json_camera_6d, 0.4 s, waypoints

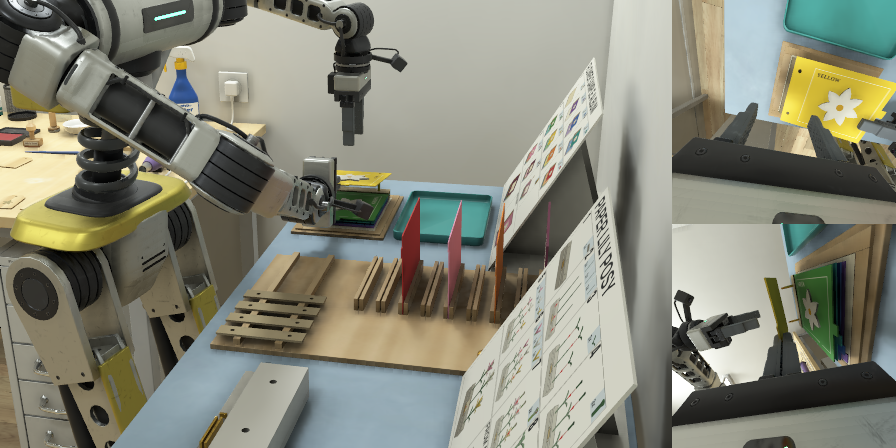R -5 -72 1577, 23 -19 95, -2 98 20, 0. L 33 -171 1696, 1 93 36, -23 36 -91, 70. Base. Camera 585, -1 -93 -36
{"right": {"position": [-0.005, -0.072, 1.577], "rotation": [0.972, 0.068, -0.224, -0.022, 0.979, 0.201], "gripper": 0.000}, "left": {"position": [0.033, -0.171, 1.696], "rotation": [0.974, 0.070, -0.216, -0.227, 0.357, -0.906], "gripper": 0.070}, "base": [0.000, 0.000, 0.000]}

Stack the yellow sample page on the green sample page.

{"right": {"position": [-0.006, -0.066, 1.582], "rotation": [0.974, 0.065, -0.216, -0.021, 0.979, 0.201], "gripper": 0.000}, "left": {"position": [0.033, -0.171, 1.696], "rotation": [0.974, 0.070, -0.216, -0.227, 0.357, -0.906], "gripper": 0.070}, "base": [0.000, 0.000, 0.000]}
